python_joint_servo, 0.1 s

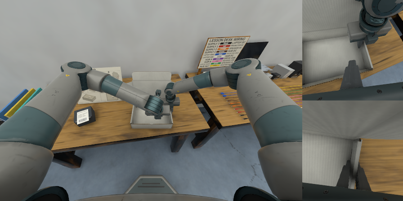R joints 91 21 -126 89 -91 60 -111, 621 -151 18, 0 -10 -100, 0 -100 10, 15. L joints 87 13 -108 121 -131 75 -65, 523 -65 138, 42 -21 -88, -10 -98 18, 0. Torso joints 771. Base. Head 0 47. Camera 136 0 696, 68 0 -73, 0 -100 0
right.servo_j([1.586, 0.359, -2.199, 1.547, -1.584, 1.039, -1.939])
right.gripper.move(0.015)
left.servo_j([1.526, 0.225, -1.880, 2.120, -2.286, 1.306, -1.139])
left.gripper.move(0.000)
torso.move(0.771)
base.move(0.000, 0.000, 0.000)
head.move(0.000, 0.819)

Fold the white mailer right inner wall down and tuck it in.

right.servo_j([1.582, 0.346, -2.207, 1.536, -1.588, 1.050, -1.931])
right.gripper.move(0.012)
left.servo_j([1.459, 0.096, -1.913, 2.071, -2.456, 1.346, -1.042])
torso.move(0.774)
